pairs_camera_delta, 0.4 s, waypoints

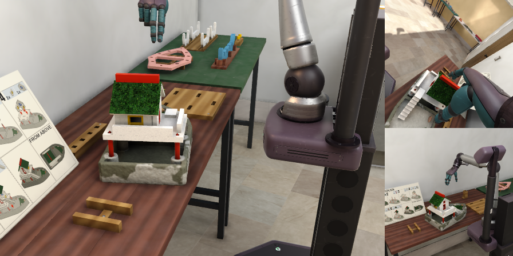R -95 -270 1181, -2 92 39, -5 39 -92, 96, tips 15 -12 123, 24 106 124, 7 106 125, -10 40 66, -22 39 59. Camera 635, 1 -90 -43

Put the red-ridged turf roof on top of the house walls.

position x=+6 y=-2 z=+12 rotation rx=+0.1 ry=+0.1 rz=-0.3 thumb thumb_x=+0 thumb_y=+0 thumb_z=+0 index index_x=+0 index_y=-1 index_z=+0 middle middle_x=+0 middle_y=+0 middle_z=+0 ring ring_x=+0 ring_y=+0 ring_z=+0 little little_x=+0 little_y=+0 little_z=+0
